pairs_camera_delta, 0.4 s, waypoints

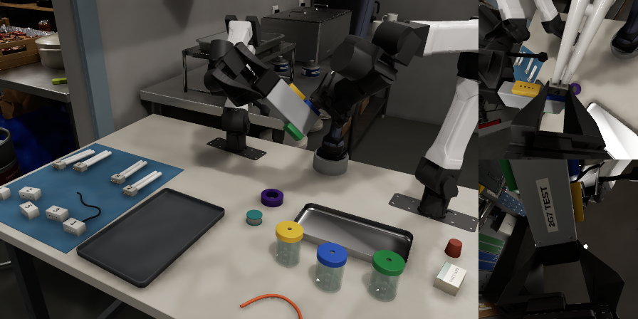R 60 -161 868, 51 6 -86, 59 -75 30, 60. L 181 -137 905, -55 30 78, 72 64 27, 31. Camera 565, 1 -89 -46

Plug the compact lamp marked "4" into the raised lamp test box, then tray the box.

R: position x=+2 y=-6 z=+1 rotation rx=-0.6 ry=-0.5 rz=-1.3 grip=-10 | L: position x=-1 y=+1 z=-1 rotation rx=-0.5 ry=-0.1 rz=+0.4 grip=-10
